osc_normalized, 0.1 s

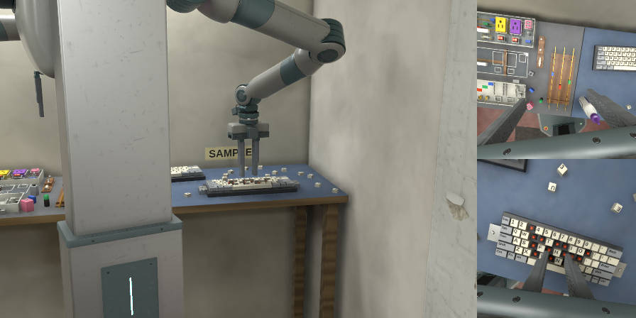R 345 -556 864, 0 0 -100, -11 -99 0, 33. L 568 -18 1073, 0 0 -100, 0 -100 0, 128. Base. Camera -1197 268 1334, 87 -44 -24, -45 -89 0

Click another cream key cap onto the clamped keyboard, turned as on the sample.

[0.083, -0.105, 0.000, -0.002, -0.004, 0.231, 0.48, 0.000, 0.000, 0.000, 0.000, 0.000, 0.000, -1.00, 0.000, 0.000, 0.000]
